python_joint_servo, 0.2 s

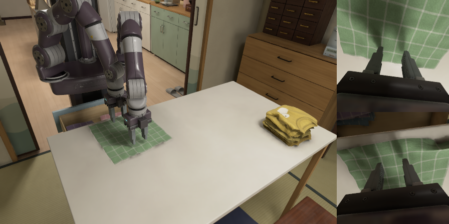R joints -33 24 23 109 0 25 28, 349 0 820, -1 -1 -100, -9 100 0, 44. L joints -21 53 2 80 0 45 26, 524 15 820, 1 0 -100, -9 100 0, 44. Torso joints 628. Base. Camera 1170 -279 1420, -69 46 -56, 53 85 4
right.servo_j([-0.583, 0.418, 0.409, 1.896, -0.001, 0.428, 0.492])
right.gripper.move(0.044)
left.servo_j([-0.359, 0.918, 0.039, 1.397, -0.002, 0.779, 0.453])
left.gripper.move(0.044)
torso.move(0.628)
base.move(0.000, 0.000, 0.000)

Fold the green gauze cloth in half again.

right.servo_j([-0.585, 0.432, 0.413, 1.887, -0.001, 0.419, 0.495])
left.servo_j([-0.355, 0.924, 0.044, 1.397, -0.001, 0.768, 0.440])
